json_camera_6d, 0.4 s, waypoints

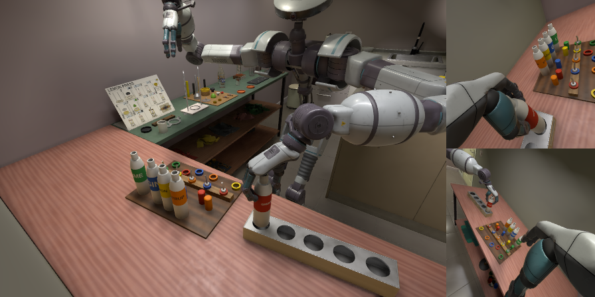R -222 -459 1080, 4 85 52, -11 52 -85, 119, tips 21 -14 152, 30 130 154, 6 130 155. L 120 129 697, 5 85 52, 96 -18 21, 44, tips 22 -24 153, 34 -88 155, 9 -89 154. Base. Camera 677, -4 -85 -52
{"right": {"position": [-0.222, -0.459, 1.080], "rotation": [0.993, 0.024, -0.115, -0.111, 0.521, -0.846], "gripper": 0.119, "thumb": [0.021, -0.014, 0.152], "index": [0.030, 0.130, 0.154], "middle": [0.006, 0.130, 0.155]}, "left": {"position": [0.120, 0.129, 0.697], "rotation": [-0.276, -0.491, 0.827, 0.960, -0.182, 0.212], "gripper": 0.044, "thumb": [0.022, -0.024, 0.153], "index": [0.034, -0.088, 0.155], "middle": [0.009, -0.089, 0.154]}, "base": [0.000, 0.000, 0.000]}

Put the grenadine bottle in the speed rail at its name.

{"right": {"position": [-0.222, -0.459, 1.080], "rotation": [0.993, 0.024, -0.115, -0.111, 0.521, -0.846], "gripper": 0.119, "thumb": [0.021, -0.014, 0.152], "index": [0.030, 0.130, 0.154], "middle": [0.006, 0.130, 0.155]}, "left": {"position": [0.121, 0.161, 0.716], "rotation": [-0.276, -0.490, 0.827, 0.960, -0.182, 0.212], "gripper": 0.029, "thumb": [0.025, -0.054, 0.146], "index": [0.032, -0.073, 0.151], "middle": [0.008, -0.076, 0.150]}, "base": [0.000, 0.000, 0.000]}
